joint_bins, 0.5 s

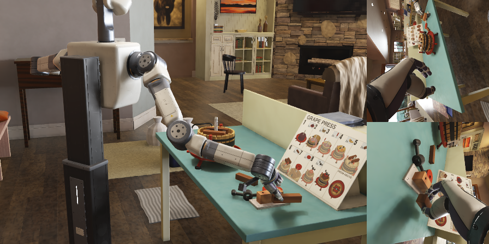R joints -28 37 75 49 88 -78 -145, 132 -771 68, 38 -47 -79, 77 63 0, 23, tips 15 29 124, 24 67 125, 6 67 125, -10 40 61, -21 40 55. L joints 40 79 -53 119 112 -40 -100, 473 243 281, 60 -18 -78, 26 96 -2, 32, tips 15 -23 125, 23 -70 125, 7 -71 126, -10 -40 66, -22 -39 60. Torso joints 817. Base. Camera -1220 -1177 714, 82 51 -25, 53 -85 0

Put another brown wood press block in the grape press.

116 110 121 221 131 106 176 21 128 128 128 128 128 128 128 128 128 128 129 126 128 129 126 128 128 128 128 128 128 128 85 128 128 128 128 128 128 128 128 128 128 128 128 128 128 128 128 128 128 128
